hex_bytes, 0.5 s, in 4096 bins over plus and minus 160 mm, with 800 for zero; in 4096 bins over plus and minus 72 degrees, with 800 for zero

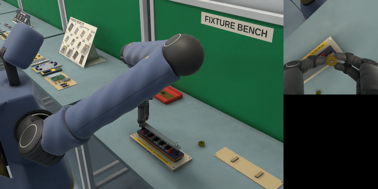R -40 834 1236, 0 100 0, 8 0 100, 19, tips 0 -22 158, 15 20 160, -15 20 159. Base. Camera 927, -3 49 87, 100 5 0

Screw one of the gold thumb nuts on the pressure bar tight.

810806804800804B8CF7B800800800800800800800800800800800800
